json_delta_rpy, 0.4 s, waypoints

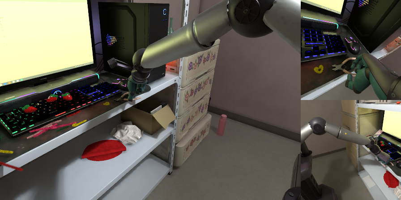R 206 749 11, -11 17 -98, 75 66 3, 8, tips 18 30 107, 18 64 108, 6 43 74, -10 40 65, -22 39 59. Camera -321 243 374, 71 54 -45, 61 -79 2

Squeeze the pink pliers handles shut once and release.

{"arm": {"position": {"x": 9.6, "y": -3.7, "z": 24.8}, "rotation": {"roll": -7.5, "pitch": -11.8, "yaw": 7.3}, "thumb": {"thumb_x": 0.0, "thumb_y": 0.0, "thumb_z": 0.2}, "index": {"index_x": 0.3, "index_y": -0.2, "index_z": 0.4}, "middle": {"middle_x": 0.0, "middle_y": 0.2, "middle_z": -0.2}, "ring": {"ring_x": 0.0, "ring_y": 0.1, "ring_z": 1.4}, "little": {"little_x": 0.2, "little_y": 0.0, "little_z": 0.1}}}
